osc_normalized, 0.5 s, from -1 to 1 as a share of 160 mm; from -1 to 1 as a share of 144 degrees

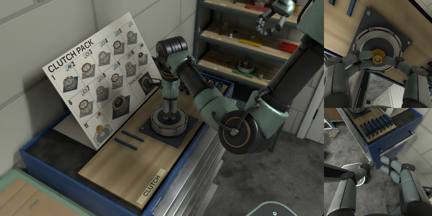R 490 -139 171, 9 70 -71, 99 -13 0, 12, tips 0 -15 145, 12 14 147, -12 14 146. L 414 381 70, 0 1 -100, 79 -61 0, 24, tips 0 21 130, 12 -20 131, -12 -20 130. Base. Camera -171 842 757, 60 -44 -67, -59 -81 1

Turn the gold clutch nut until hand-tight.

[0.000, 0.000, 0.000, 0.000, 0.000, 0.000, 0.81, 0.000, 0.000, 0.000, 0.000, 0.000, 0.000, 0.000, 0.000, 0.000, -0.016, 0.010, 0.000, 0.000, 0.001, 0.010, 0.78, 0.000, -0.020, 0.005, 0.000, 0.043, 0.000, 0.000, 0.037, 0.001, 0.000, 0.000, 0.000]
